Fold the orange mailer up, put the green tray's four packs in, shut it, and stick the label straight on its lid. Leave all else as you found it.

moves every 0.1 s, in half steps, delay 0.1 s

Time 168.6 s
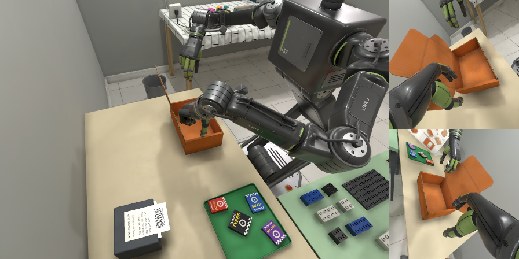C547 R498616442495599487463486408084t515497625i522598626m505595627r488552608l479540589e534595538 L502622368501600500554500416050t515486624i524421625m506420625r490460567l479461560e580590318

Rr500540504l495550504
Rr501518498
Rm500501500l501508496
Rt500511501i500485501m500488500r500490499l500488503 L515502474500494500500t500508500i500491500m500492500
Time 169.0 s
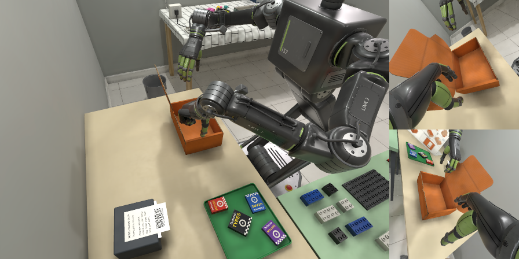C547 R498616442495599487463486408096t515488623i521605624m504606625r487604622l473596606e534595538 L502622368501600500554500416050t515486624i524421625m506420625r490460567l479461560e580590318

Ri500484501m500488500r500489500l499489503 L534508433500484500500
Rt500514501i500488500m500489500r500489499l500493503 L550512401500476500500i500494500
Rt500512500i500489500m500488500r500488500l500489500 L556514391500474500500e589494458
Rt500512500i500488500m500488500r500488500l500487500 L555516389500474500500e590490463
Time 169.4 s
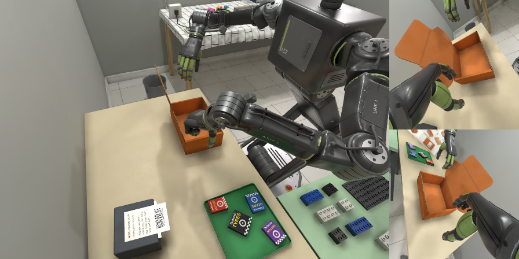C547 R498616442495599487463486408077t515500624i521590625m504594625r488594622l472588609e534595538 L508624356501600500563499422065t515493624i524412625m506413625r490460567l479461560e591590313

Rt500512500i500488500m500488500r500488500l500490499 L554518392500474500500e586488471
Rt500511500i500488500m500488500r500488500l500496500 L552522394500474500500e581490478
R502498502t500510500i500495500m500488500r500488500l500496500 L553524396500476500500e576488483
Rt500509500i500495500m500495500r500495500l500497500 L553528396500476500500e569488489
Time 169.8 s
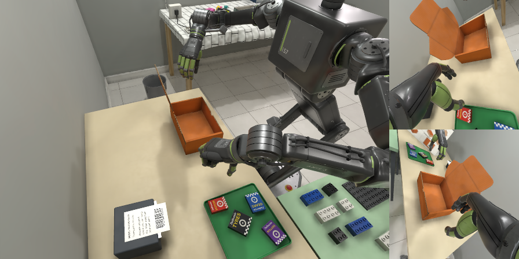C547 R498616442495599487463486408043t515517625i521573626m504576626r488576622l473574609e534595538 L520629329500600501578500438066t515494624i524412625m506412625r490460567l479461560e614587305

Rt500503500i500497500m500495500r500496500 L551532398500474500500e562486492
Rt500503500 L546546406498478500500
Rt501506498i500496499m500496499 L541564417498484500500
Rt500501500i500499500m500499500r500499500 L529558444500490500500
